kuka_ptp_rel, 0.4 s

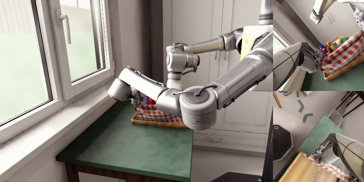R joints 81 13 -76 110 75 -83 22, 432 151 874, 2 -47 -88, 3 88 -47, 0, tips 17 40 133, 25 53 135, 5 49 135, -11 47 60. L joints 46 52 -38 92 122 -62 -64, 636 148 880, 3 -46 -89, 3 89 -46, 0, tips 18 -47 132, 26 -60 136, 7 -55 135, -11 -47 60. Torso joints 660. Base. Camera 358 1071 1242, 27 -92 -29, -96 -27 -5

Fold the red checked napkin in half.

R: PTP_REL {A1 -1.35, A2 -4.33, A3 0.30, A4 -3.22, A5 -8.42, A6 7.49, A7 1.10}
L: PTP_REL {A1 1.80, A2 7.31, A3 -1.61, A4 3.17, A5 -4.18, A6 -3.20, A7 2.08}
SET_torso({t1 -1.7})
